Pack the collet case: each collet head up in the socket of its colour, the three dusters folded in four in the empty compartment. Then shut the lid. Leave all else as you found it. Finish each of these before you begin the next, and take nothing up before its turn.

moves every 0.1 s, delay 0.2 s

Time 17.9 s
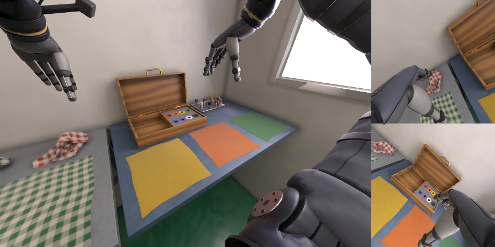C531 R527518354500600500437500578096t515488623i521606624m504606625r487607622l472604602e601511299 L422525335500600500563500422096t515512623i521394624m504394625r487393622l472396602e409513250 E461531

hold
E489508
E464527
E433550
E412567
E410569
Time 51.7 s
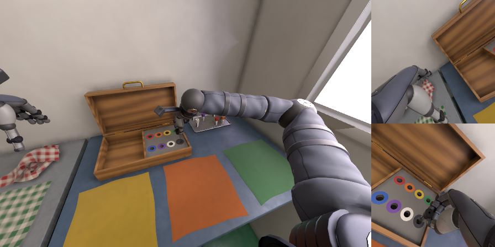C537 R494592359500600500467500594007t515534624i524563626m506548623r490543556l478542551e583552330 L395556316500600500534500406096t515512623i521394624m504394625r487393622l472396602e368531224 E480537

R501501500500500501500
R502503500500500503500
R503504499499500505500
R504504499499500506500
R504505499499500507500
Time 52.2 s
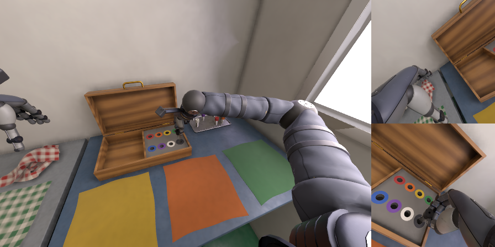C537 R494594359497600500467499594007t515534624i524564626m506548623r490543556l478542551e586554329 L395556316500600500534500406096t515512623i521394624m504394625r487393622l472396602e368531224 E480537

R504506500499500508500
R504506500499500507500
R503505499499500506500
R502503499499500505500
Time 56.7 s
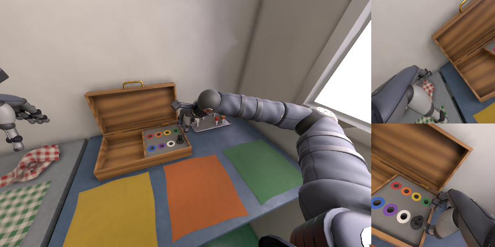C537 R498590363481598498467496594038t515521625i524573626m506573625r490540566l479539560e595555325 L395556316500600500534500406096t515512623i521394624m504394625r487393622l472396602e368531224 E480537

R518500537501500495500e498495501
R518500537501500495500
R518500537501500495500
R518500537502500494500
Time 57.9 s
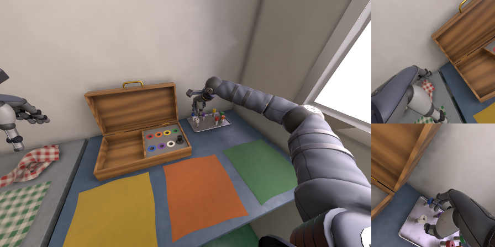C537 R518597401500600500466500594038t515521625i524573626m506573625r490540566l479539560e589556328 L395556316500600500534500406096t515512623i521394624m504394625r487393622l472396602e368531223 E480537

hold
R500500499
Re501496500
hold
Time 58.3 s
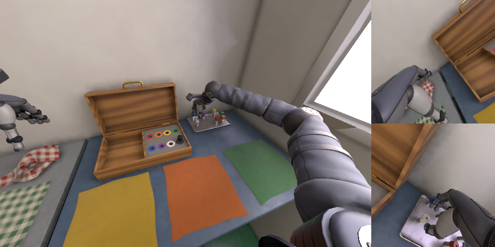C537 R517600401500600500466500594038t515521625i524573626m506573625r490540566l479539560e589558328 L395556316500600500534500406096t515512623i521394624m504394625r487393622l472396602e368531224 E480537

hold
R500503500t500501500i500499500
R500505500t500506499i500497500m500498500l500500499
R500508500t500502500i500498500
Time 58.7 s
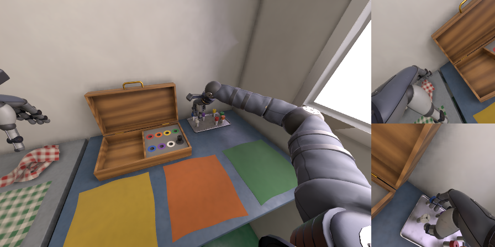C537 R518600401500600500466500594038t515521625i524573626m506573625r490540566l479539560e589557328 L395556316500600500534500406096t515512623i521394624m504394625r487393622l472396602e368531224 E480537

R501510500t500505499i500497499
R501512500t500498500i500500499
R500511500i500501500l500500501
R500508500
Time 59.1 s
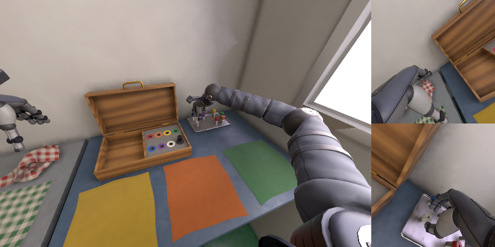C537 R518604401500600500466500594031t515525624i524570625m506571625r490540566l478539559e589559327 L395556316500600500534500406096t515512623i521394624m504394625r487393622l472396602e368531224 E480537

R500505500
R500503500
Ri500499500
hold
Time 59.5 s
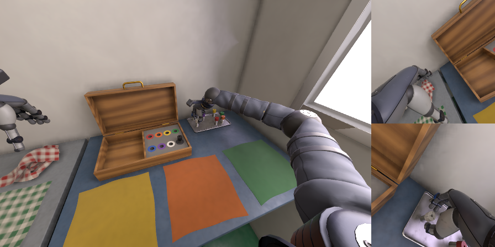C537 R518607401500600500466500594034t515523624i524572625m506571625r490540566l478539560e589560327 L395556316500600500534500406096t515512623i521394624m504394625r487393622l472396602e368531224 E480537

hold
Rt500508500i500492500m500492500
Rt500502500i500499500m500499500
Rt500507499i500497499m500497499r500501499l501500498
Rt500504500i500495500m500495500r500500501l501500500
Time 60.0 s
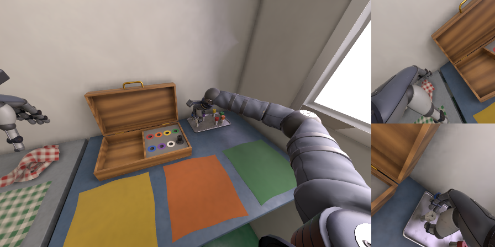C537 R518608401500600500466500594025t515527624i524566625m506567625r490540566l478539560e589560327 L395556316500600500534500406096t515512623i521394624m504394625r487393622l472396602e368531224 E480537

Rt500504500i500496500m500496500
Ri500496501m500496501
Rt500500499i500499500m500501500
Rt500505499i500497499m500498499r500500499l500500499
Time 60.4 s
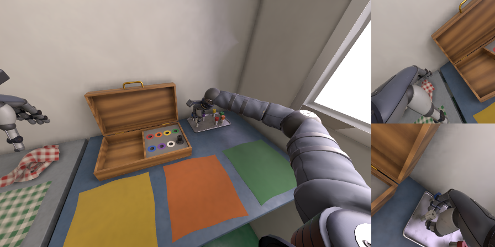C537 R518608401500600500466500594020t515529624i524564626m506564625r490540566l479539560e589560327 L395556316500600500534500406096t515512623i521394624m504394625r487393622l472396602e368531224 E480537

Rt501509497i499496498m500497498r500500497l500500497
Rt501509498
Ri499495498m500497499r500500497l501500497
Rr500500497l501500497
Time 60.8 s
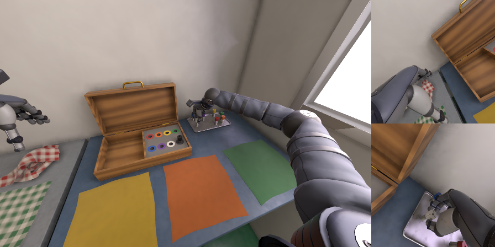C537 R518608401500600500466500594017t515531623i524564625m506562624r491540564l479539558e589560327 L395556316500600500534500406096t515512623i521394624m504394625r487393622l472396602e368531224 E480537

Rt501505499i499495499m500498500
Rr500500497l500500498
Rr499500497l500500498
R500497500i500496499l500500498
